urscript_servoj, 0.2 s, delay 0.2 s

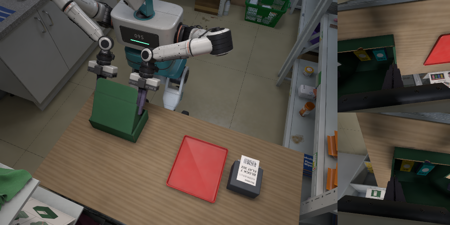R joints 144 19 -128 132 -102 57 114, 450 -92 133, 64 0 -77, 2 100 1, 2. L joints 133 33 -120 135 -108 68 106, 451 121 133, 64 0 -77, -2 100 -2, 2. Torso joints 272. Base. Camera 933 464 1004, -50 -20 -84, -36 93 -1
servoj([2.5122, 0.3330, -2.2320, 2.3022, -1.7889, 0.9914, 1.9827]) # right
rq_move(251) # right
servoj([2.3277, 0.5698, -2.0891, 2.3564, -1.8915, 1.1936, 1.8584]) # left
rq_move(251) # left
set_torso([0.272])
set_base([0.000, 0.000, 0.0000])

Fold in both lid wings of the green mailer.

servoj([2.5126, 0.3339, -2.2324, 2.3041, -1.7914, 0.9915, 1.9881]) # right
rq_move(255) # right
servoj([2.3314, 0.5677, -2.0855, 2.3575, -1.8850, 1.2004, 1.8638]) # left
rq_move(215) # left
